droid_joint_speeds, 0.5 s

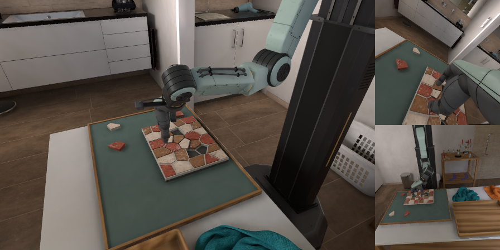R joints -13 14 88 -39 -109 99, 563 -21 95, 5 -2 -100, -10 -99 1, 31, tips 20 21 149, 20 91 151, 8 53 83, -13 50 74. Torso joints 693. Base. Camera 712 590 554, -30 -77 -57, -93 37 -1

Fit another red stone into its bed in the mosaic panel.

[0.22, 0.62, -0.78, 0.05, -0.07, 0.73, 0.73, 0.000, 0.000, 0.000, 0.000, 0.000, -0.002, 0.000, -0.001, 0.011, 0.000, -0.004, 0.005, 0.000, 0.000, 0.000, 0.000]
